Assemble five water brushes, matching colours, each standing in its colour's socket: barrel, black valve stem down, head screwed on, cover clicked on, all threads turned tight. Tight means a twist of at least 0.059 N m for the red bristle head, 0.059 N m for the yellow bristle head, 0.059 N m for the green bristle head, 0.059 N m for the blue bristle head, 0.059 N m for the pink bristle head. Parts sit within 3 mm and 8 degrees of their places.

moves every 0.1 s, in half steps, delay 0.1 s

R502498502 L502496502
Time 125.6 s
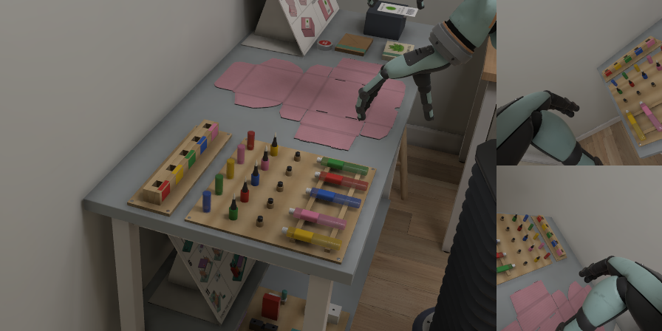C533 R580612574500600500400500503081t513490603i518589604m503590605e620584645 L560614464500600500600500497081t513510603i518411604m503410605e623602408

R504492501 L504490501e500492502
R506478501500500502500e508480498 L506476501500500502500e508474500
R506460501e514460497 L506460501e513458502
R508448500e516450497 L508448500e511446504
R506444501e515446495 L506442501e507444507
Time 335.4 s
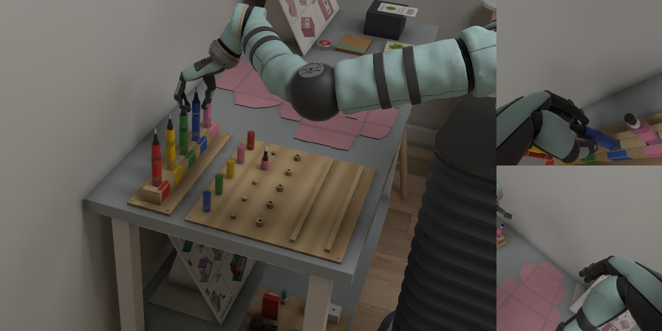C533 R574584604500600500413500549081t513490603i518589604m503590605e650553643 L480661548500600500599500515021t513478604i521443605m505444605e534617482

Lt500497500i499504500m500504500
Lt500496500m500505500
L502496500500502500500t500496500i500505500m500505500
L502496500500504500500t500496500i500505500m500505500
L502496500500506500500t500496500i500505500m500505500
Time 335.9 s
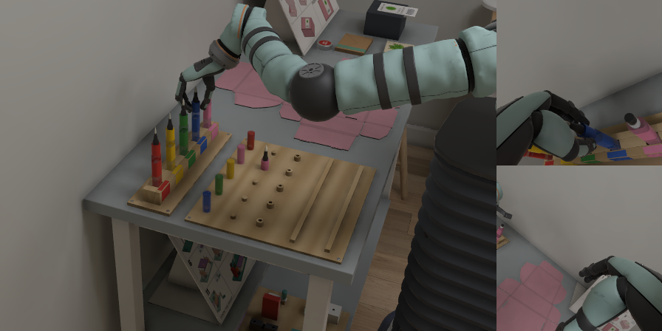C533 R574584604500600500413500549081t513490603i518589604m503590605e650553643 L480661548500600500599500514014t513474604i520448605m505449605e534617482

L502498498500510500500t500501500i500499500m500505500
L502498498500516500500t500499499i500501499m500502499
L502498498500530500500t501489497i499506498m500504498
L502498500500544500500t501483495i498509498m500505497e495490466
L502496500502558500500
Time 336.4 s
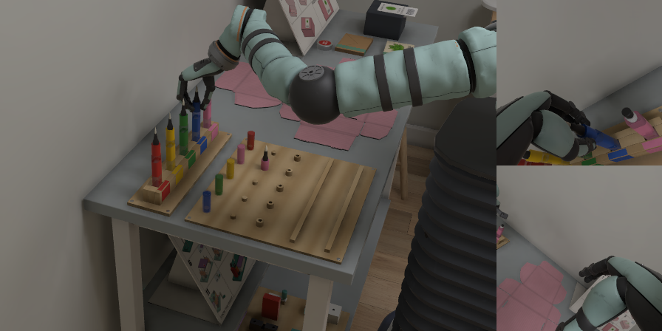C533 R574584604500600500413500549081t513490603i518589604m503590605e650553643 L480662548500600499600500495010t513473604i520449605m505453605e533616476

L502496500502568500500t501484495i498510497m500506497
L502496500500572500500t501482493i498512495m499507496
L502498500500574500500i498513495
L502496500500574500500m500505497
L502496500502564500500t497481493i498515495m500505498
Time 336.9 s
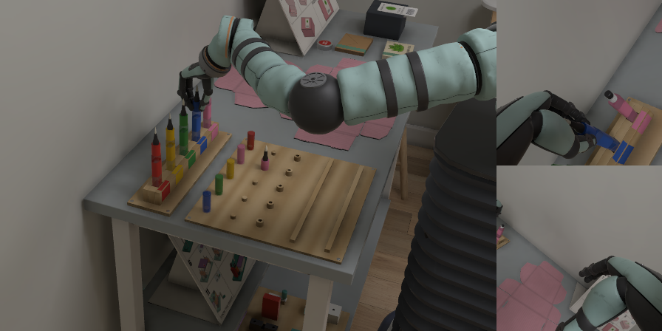C533 R574584604500600500413500549081t513490603i518589604m503590605e650553643 L480662548500600500576500435007t516471604i520448606m504456603e533614467

L502496500502536500500t498481492i498516494m500503499
Lt498480492m500501500
Li498517493
Lt498481492
Lt499487495i498511496
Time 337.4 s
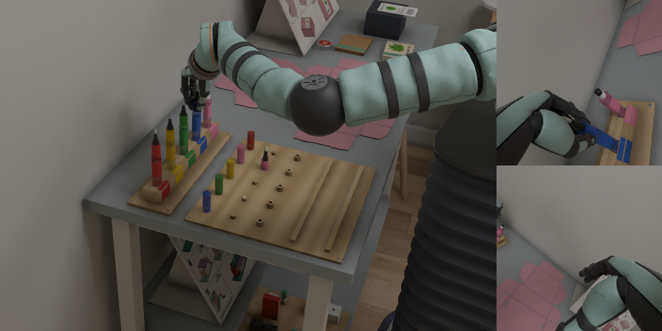C533 R574584604500600500413500549081t513490603i518589604m503590605e650553643 L480662548500600501560500420005t515470604i521448606m505458603e533614467

L504498499t500497499i498502500
Lt501501500i499499500m500499500
Lt500501500i499499500m500498500
Lt500502500i499498500m500497500
L502496502t500502500i499498500m500497500
